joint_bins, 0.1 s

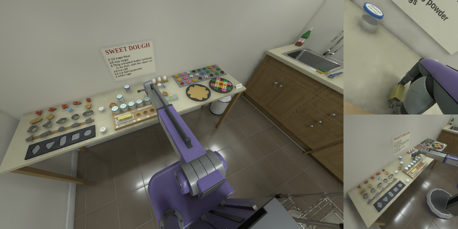R joints 2 81 224 -6 -44 10, 858 -32 27, 0 0 -100, 99 -17 0, 14, tips 15 24 123, 15 68 123, 6 36 87, -9 31 79, -18 33 70. Torso joints 700. Base. Camera 23 137 811, 53 -27 -80, -45 -89 0

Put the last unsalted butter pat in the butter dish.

128 128 129 128 128 128 0 128 129 128 128 126 128 129 127 126 128 128 127 128 128 126 128 128 128 128
